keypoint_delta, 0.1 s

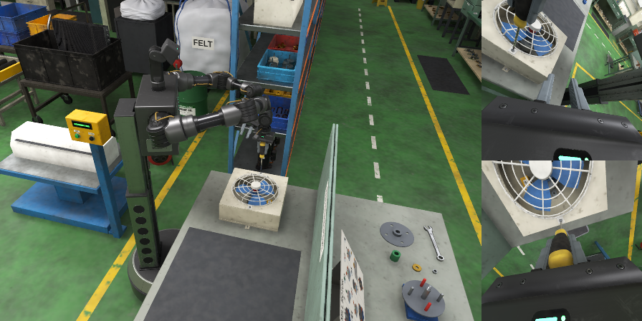R 163 1097 1569, 0 100 0, -95 0 32, 29. L 66 1083 1702, -30 54 -79, -90 -43 4, 30. Base. Camera 1363, 2 60 80, 100 -4 0

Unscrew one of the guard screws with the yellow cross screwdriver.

R500512500473500510528500491 L500500500 B500500500
